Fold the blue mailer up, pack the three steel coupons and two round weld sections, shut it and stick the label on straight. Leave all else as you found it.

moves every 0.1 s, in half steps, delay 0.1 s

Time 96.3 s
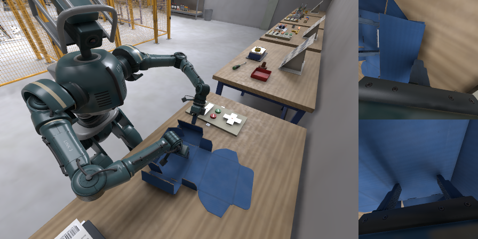C541 R506669379517590540409499540084e440612308 L524656415481588457536547580000e504599506

L478482445
L480490453
L500494493508500497500
L517490537516500494500
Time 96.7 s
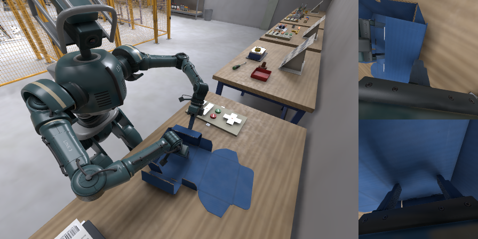C541 R506669379517590540409499540084e440612308 L520650405481588457536547580000e508598500

L525472551519500492500
L522452543520500491500
L516440528520500491500e505460497
L510438515519500492500
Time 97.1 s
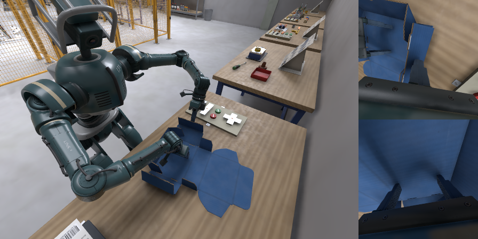C541 R506669379517590540409499540084e440612308 L524642414487594470539533586000e508592501

L503460505
L503486501504500499500
hold
hold
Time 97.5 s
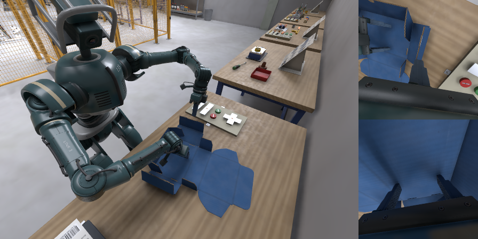C541 R506669379517590540409499540084e440612308 L524635416490597476540526588000e508589500

L507498478501528497540
L513494458502554496540
L517494450502564496540
L520494455502564496540
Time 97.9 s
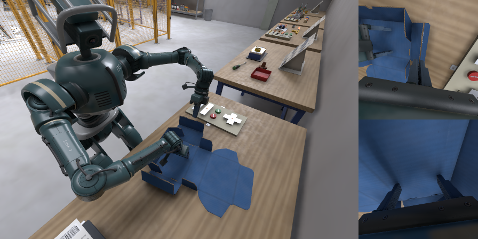C541 R506669379517590540409499540084e440612308 L525634411487597479557524579007e511589494

Re498508501 L521492459502562496540e519490432
L523492458502562496540e515486429
L526494461501564494540
L529502464501564494540
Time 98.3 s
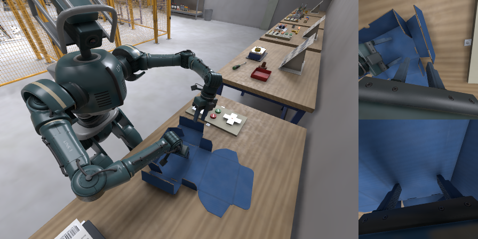C541 R506669379517590540409499540084e440612308 L530632402482598488587521544043e515587478

L532514469501562494540
L535526474502562496539
L540536478504564495500
L542544479503562493500
